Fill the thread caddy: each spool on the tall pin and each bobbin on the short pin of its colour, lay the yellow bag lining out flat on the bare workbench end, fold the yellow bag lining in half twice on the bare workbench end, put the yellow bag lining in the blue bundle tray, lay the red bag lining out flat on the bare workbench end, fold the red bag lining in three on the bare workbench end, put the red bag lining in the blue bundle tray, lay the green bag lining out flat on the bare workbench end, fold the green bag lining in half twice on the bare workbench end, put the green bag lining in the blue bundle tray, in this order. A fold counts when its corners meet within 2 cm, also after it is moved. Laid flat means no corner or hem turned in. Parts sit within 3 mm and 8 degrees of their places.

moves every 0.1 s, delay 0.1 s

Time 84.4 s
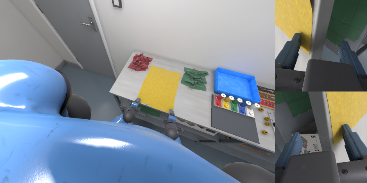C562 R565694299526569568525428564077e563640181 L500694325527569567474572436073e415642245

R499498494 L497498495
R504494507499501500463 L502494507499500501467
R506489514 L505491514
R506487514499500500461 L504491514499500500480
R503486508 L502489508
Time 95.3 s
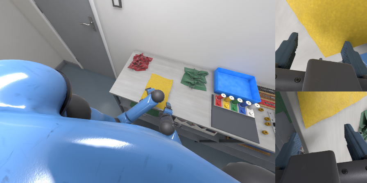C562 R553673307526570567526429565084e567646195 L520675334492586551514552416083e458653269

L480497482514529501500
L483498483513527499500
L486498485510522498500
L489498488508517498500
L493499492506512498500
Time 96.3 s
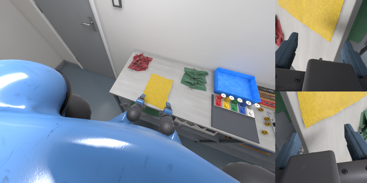C562 R553673307526570567526429565084e567646195 L510673324526570567474572436083e422646253

R499507501500500500486 L499508501499500500510
R498516502 L499518503
R497524503 L498528506
R497530503 L498534507
R497530503 L498534506
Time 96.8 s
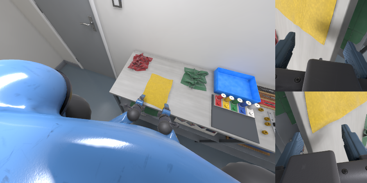C562 R552683308526570567525429565070e568646195 L509685326526570566474571435093e423646250

R497527502 L499529504
R498521501 L499522502
R499515499 L499515500
R498508495 L497508493
R497502491 L495503486
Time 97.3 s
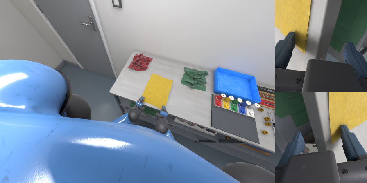C562 R551693307526570567525428565070e568647196 L508695326527570567474572435094e422646250

R496501487 L492502481
R495501486 L492501480
R496501487 L492501481
R497501491500500500489 L494501486500500500479
R500499499 L499497498
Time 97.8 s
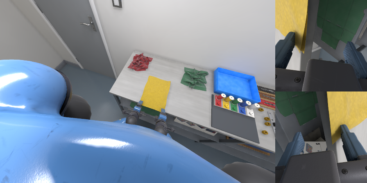C562 R549693302526569567525428564070e574645194 L505695317527569567474572436094e413643254

R504496507499500500476 L504492510499500501460
R506493513 L507489517499499501460
R506491513499501500477 L508487518500499500460
R504489508 L505484511500500500462
R502486502499500500482 L501482503500501500460
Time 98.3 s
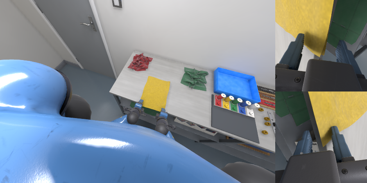C562 R551689307527570567526428565038e569646195 L508689324526570567474572435048e420645251

R499485495 L498485495500500500473
R496488491500500500476 L497489491500500500467
R496495491 L496495491
R497501493 L497501493
R499502496 L498503496
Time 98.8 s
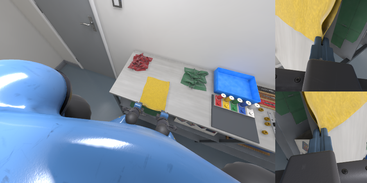C562 R550685303526570566526429565002e572645194 L506685321527570567474572435002e416644252

hold
hold
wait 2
R501492505499500501500 L502492505498500501500
R504482512497500501500 L504482512496500501500
R508471521493500502500 L507472520493500502500
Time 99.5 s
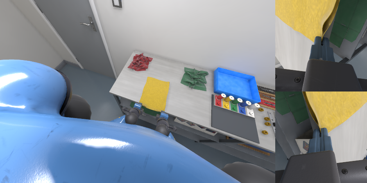C562 R550683304526571566526430566002e570646195 L506683322526571565473570434002e420645250

R510464529490500504500 L509465529490499504500
R512462536488500505500 L511463536488499505500
R513464541486500505500 L513465540486500506500
R514469544484500505500 L514469543485500507500
R515475546483500506500 L514475545484500507500
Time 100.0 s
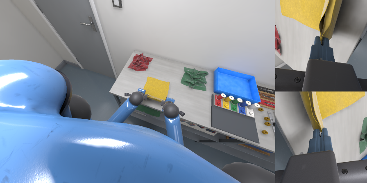C562 R556664323519585549531448579002e554653231 L512664340519585549469552421002e454653267

R515486548483500506500 L515486548484500506500
R516498550484500506500 L515498550485500506500
R515510549485501506500 L514509548486500506500
R514519546486501506500 L514517545486500505500
R511524541486500505500 L512523541486499505500
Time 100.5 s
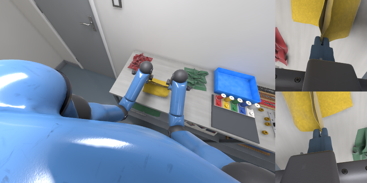C562 R565662349508598520536479591002e557642270 L520662366508597521464523410002e477644300

R509525535487500505500 L510525536486500506500
R507521526490500504500 L507520527489500505500
R504515517494500503500 L505514517493500503500
R501508507497500501500 L503507507497500501500
R500503501
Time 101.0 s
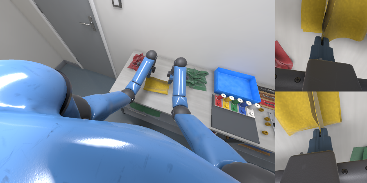C562 R569673364500600500536500593002e561631286 L525673381500600500463500407002e484633315

hold
L500500499
hold
R500501501 L500502501
R501506503 L501508505
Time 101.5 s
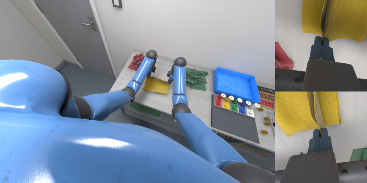C562 R569673364500600500536500593002e561631286 L525673381500600500463500407002e484633315

R502512506 L503514510
R504518510 L504520514
R505521513500500500524 L505523516500500500524
R505519512 L504521514
R504514509 L503515510
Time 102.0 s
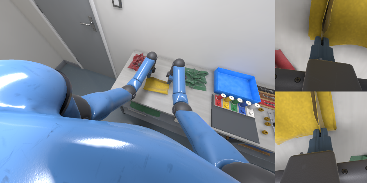C562 R571682370500600499536501593002e562627290 L527684388500600499463499407002e486629320

R502508505
L500500501
R500497499 L500497500
R500496500 L500497501
R503494508 L503494508
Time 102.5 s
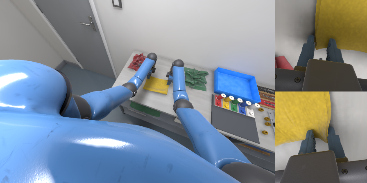C562 R572684371500600500536500593026e562626292 L528685390500600500463500407026e487627321

R506490513 L507490512500500500538
R504484500503500499500 L510486500
R501480481505500498500 L512485483
R499479469506500498500 L513484472
R500482461507500497500 L518489465
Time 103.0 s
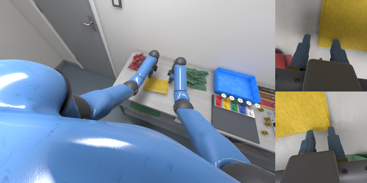C562 R573676368502600505536495593026e562631285 L532679387500600500463500407055e489627319

R501489455508500496500 L522497461
R501493451510500496540 L523503461
R498494446512500496540 L519512468
R494495440514500494540 L515520476
R487498440516500493540 L508521486
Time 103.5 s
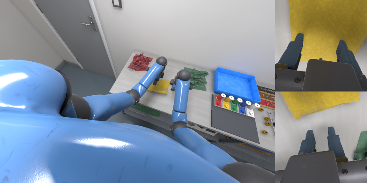C562 R573671343509597524535474590039e557650252 L543681369500600500463500407064e491634308

R481501442518500493540 L502519494
R477504444519500493534 L500513498500498500500
R475505446519501493500 L500505498500494500500
R478505455516500494500 L499503495500488500500
R484504469512499495500 L499504493500482500500
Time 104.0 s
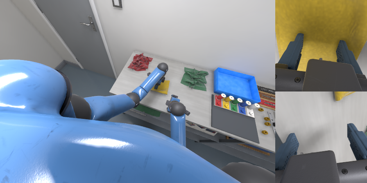C562 R562672313522581555530441575094e558650202 L545687366500600500469500405064e491635307

R491502483507500497500 L500504491499475500500
R497501494 L499503488499468500500
L498503486500464500500
L497503485500462500500
L497503484499460501500
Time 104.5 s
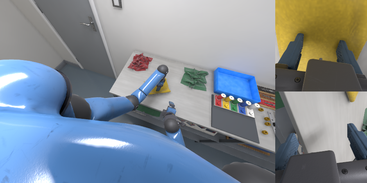C562 R558673306525575562527433569094e562647194 L544687360500600501523501403064e489639302

L497503484499459501500
L497503485500460500500
L496503485500460500500
L495503485499460500500
L495503486499460500500
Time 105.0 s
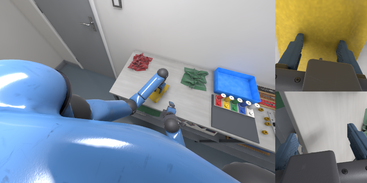C562 R558673306525575562527434570094e562647195 L543687352500600501584500445064e485642297

L496503486499460500500
L496503485499460500500
L495503485499459500500
L494503486500459500500
L494503486500460500500
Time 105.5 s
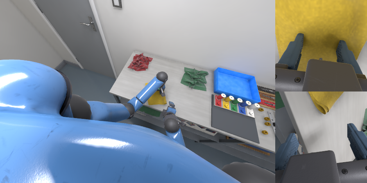C562 R558673306525575562527434570094e562647195 L540687345500600500598500518064e482645292

L494503485499460500500
L494503486499461500500
L495503487500463500500
L495503488500467500500
L496503490500473500500
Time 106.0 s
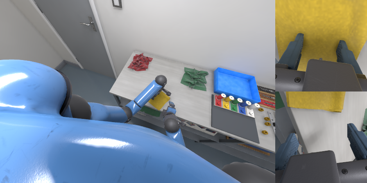C562 R558673306525575562527434570094e562647195 L538687338500600500563500578064e478648287

L497503493500479500500
L497503495499486500500
L498498497500492500500
L499489498500496500500
L496479498504499498530
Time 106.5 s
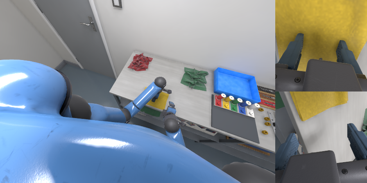C562 R558673306525575562527434570094e562647194 L537685335500600500538500592064e477648286

L490474496510500496500
L481479491516500494500
L473488488521499492500
L469494486524499490500
L468495485526500490500
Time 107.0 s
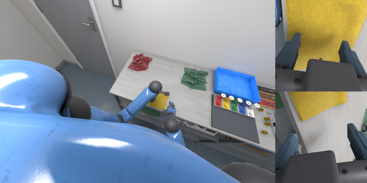C562 R558673306525575562527434570094e562647195 L527676331511596527536471589088e458653270

R496500501 L470494487524500491500
R489500504 L476494489520500492500
R485500506 L483496492515500494500
R485500507 L488498495510500497500
R488500505 L493499497506500498500
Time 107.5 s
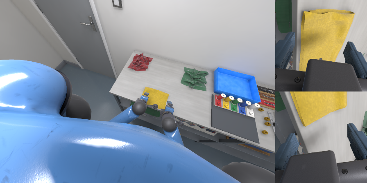C562 R553673308525575562527433570094e565648200 L514673325524577559529436571094e430649255

hold
hold
hold
hold
R500509502502500500500 L500509500501500500500
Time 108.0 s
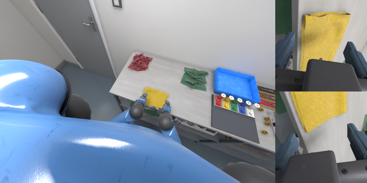C562 R551673309525575562527434570094e565649201 L513673324525574562528433569094e428649255

R500520503503500499500 L499520501502500499500
R500530502503500499500 L499530501503500499500
R500536502504499499500 L499535500504500498500
R500533502503499499500 L499533500503500498500
R500526501502500499500 L499527500502500499500
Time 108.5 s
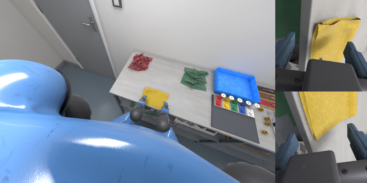C562 R551688310526570566526429566094e566647198 L513688325526570566526429565094e424647254

R500521501 L499521500
R499516499 L499516498
R497509493 L498508494
R495502486 L496502488
R494501481 L493501484
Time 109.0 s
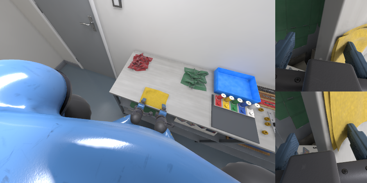C562 R550695309526569567525428564094e569647197 L512695323527569567525428564094e421646254

R493501480 L492501482
R493501482 L493501484
R495500485 L495500487
R498495493 L498495495
R502489503 L503489504
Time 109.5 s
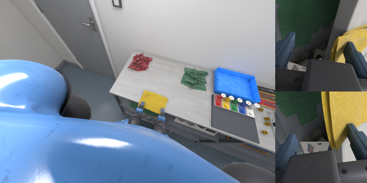C562 R547695300526569567525428564094e576645195 L509695315527569567526428564094e416644258

R508490518 L508490518
R512495529 L511495528
R511498527 L510498527
R507497519 L507497519
R503490509 L504490509
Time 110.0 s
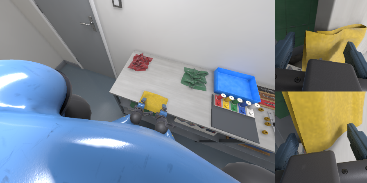C562 R552692311526570567526428565094e566648198 L513692326526570567526428565094e426648253

R500482501 L500482501
R498476495 L498476496
R498474493 L498474493
R499477496 L499476496
R500482500 L500482500
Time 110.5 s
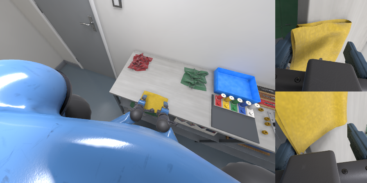C562 R551681310526570567525428565094e567647198 L513681326527570567526428565094e425648254

R500489502 L500490502
hold
hold
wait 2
R500501499500500500460 L500500499500500500460
R500502499500500500460 L500501498500500500460
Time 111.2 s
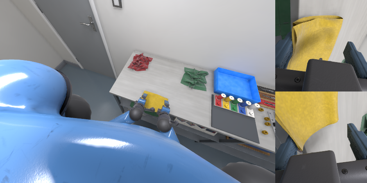C562 R551677311526570567526428565094e566648198 L513677326527570567526428565094e425648254

R499504496500500500460 L499504496500500500460
R498506494 L498507494
R497508492500500500460 L497508493500500500460
R497509492500500500460 L496509492500500500460
R497509492500500500460 L497509492500500500460
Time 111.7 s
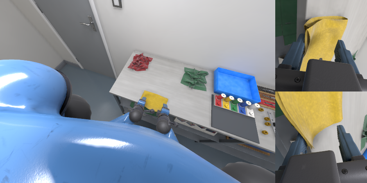C562 R550680308526570567526428565044e569647196 L512680323526570567526428565043e422647254

R497509491500500500463 L497509492500500500465
R497510491 L497510491
R497510492 L497509492
R498506495 L498506495
hold
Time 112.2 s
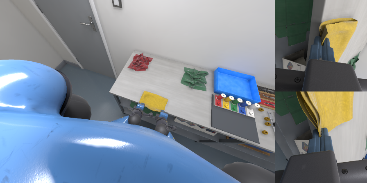C562 R549685303527569567526428564003e573645195 L511685319527569567526428564004e418645256

hold
hold
R502491505 L502491505
R505478511 L504478511
R508463520 L508463519
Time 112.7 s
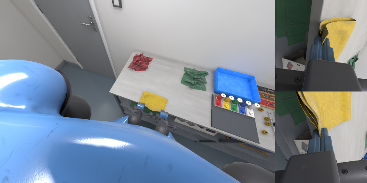C562 R550680306526570567525428565003e571646196 L511680321527570567526428565003e421646255

R512453526 L512453526
R516450532499500500500 L516450533499500501500
R520453537497500501500 L520453538497500501500
R524458543496500501500 L524458542496500502500
R527463546496500501500 L528463545496500502500
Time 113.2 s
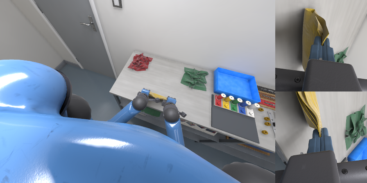C562 R559655324525573564526431568003e556653219 L521655339525573564527431568003e449653264

R529466548495500502500 L530467548496499502500
R531469549495501502500 L530469549495499502500
R531473550496501501500 L531472550495500502500
R531476552496500501500 L532475553496500501500
R531481554497500501500 L532481554497500501500
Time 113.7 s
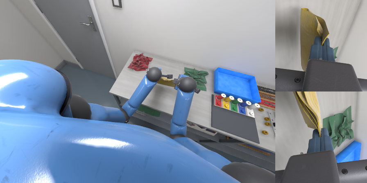C562 R578638354523579557529439574003e557647259 L540638370522580556529439574003e481645292

R531486556498500501500 L532486556498500501500
R531490557498500501500 L532491557499500500500
R531493558 L532494557499500500500
R531496559499500500500 L532496558
R530497557 L531496557500500499500
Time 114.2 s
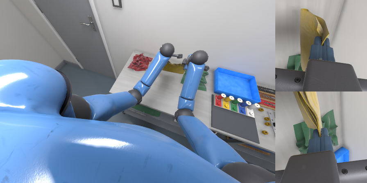C562 R594634383521582553530443576003e567630286 L556634398520582554530442576003e497626315

R526497550500500501500 L528497550499501499500
R522497544 L525497544
R519497538500500500500 L521498537500500500500
R514498529 L516498528
R509500519 L511499518
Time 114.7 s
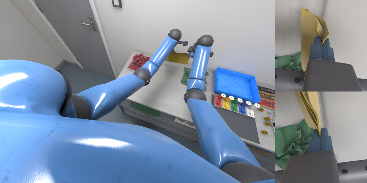C562 R607632406520583552530444577003e575610302 L568633421520583552531444577003e506601330

R503501508 L506500507
hold
R498500500
hold
hold
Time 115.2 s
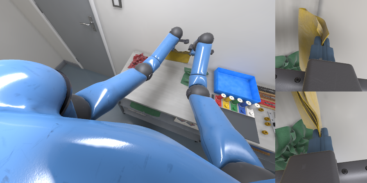C562 R608632408521582553530443577003e575607304 L570633423521582553530443577003e507598331

hold
hold
hold
hold
B500498500
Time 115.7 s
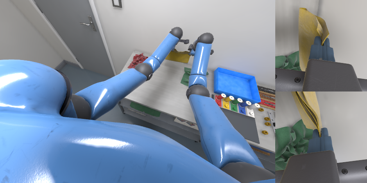C562 R608633408521582553530443577003e575607303 L570633423521582553530443577003e507598331

B500493500
B501487500
B501479500
B502472500
B502465500
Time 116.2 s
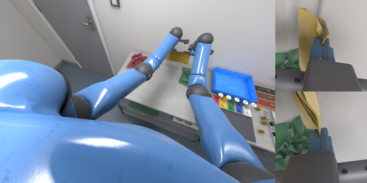C562 R608632408521582553530443577003e576607303 L570633423521582553530443577003e508598331

B502459500
B502453500
B503449501
B503445501
B503441500
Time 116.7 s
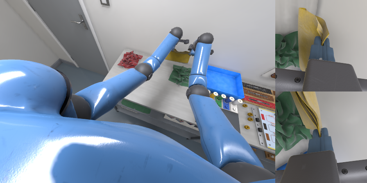C562 R608632408521582553530443577003e576607303 L570633423521582553530443577003e508598331

B503437500
B503435500
B503433500
B503433500
B504433501
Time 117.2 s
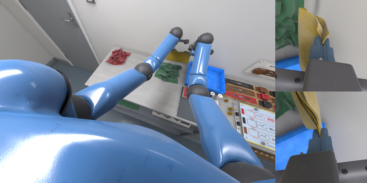C562 R608633408521582553530443577003e571607305 L570633423521582553530443577003e504598333

B504434501
B503435501
B503438500
B503441500
B503446500
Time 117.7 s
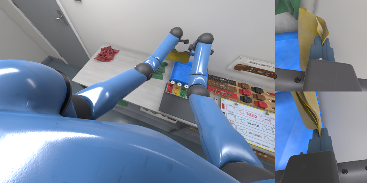C562 R608633408521582553530443577003e575607304 L570633423521582553530443577003e507598331

B502450500
B502455500
B502461501
B502468501
B501475500
